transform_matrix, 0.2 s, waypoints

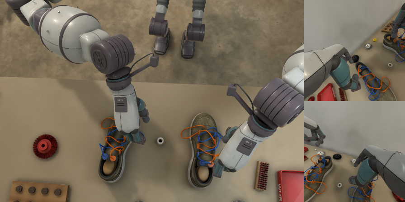R 848 -52 224, 12 33 -94, 99 0 13, 25, tips 21 26 153, 22 90 155, 9 54 93. L 880 182 229, -5 -7 -100, -97 24 3, 29, tips 24 -24 135, 25 -93 136, 9 -54 93. Base. Camera 980 5 1023, -27 -6 -96, -16 99 -1
right matrix: -0.043 0.991 0.125 0.848 0.945 -0.001 0.328 -0.052 0.325 0.132 -0.936 0.224; gripper: 0.025; thumb: 0.021 0.026 0.153; index: 0.022 0.090 0.155; middle: 0.009 0.054 0.093
left matrix: -0.241 -0.969 -0.050 0.880 -0.967 0.244 -0.068 0.182 0.078 0.032 -0.996 0.229; gripper: 0.029; thumb: 0.024 -0.024 0.135; index: 0.025 -0.093 0.136; middle: 0.009 -0.054 0.093
base: 0.000 0.000 0.000

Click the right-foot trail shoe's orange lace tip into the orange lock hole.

right matrix: -0.039 0.993 0.111 0.832 0.956 0.005 0.292 -0.094 0.290 0.117 -0.950 0.236; gripper: 0.030; thumb: 0.021 0.023 0.153; index: 0.021 0.093 0.155
left matrix: -0.175 -0.984 -0.020 0.855 -0.978 0.177 -0.110 0.187 0.112 0.001 -0.994 0.238; gripper: 0.030; thumb: 0.024 -0.023 0.135; index: 0.024 -0.093 0.136
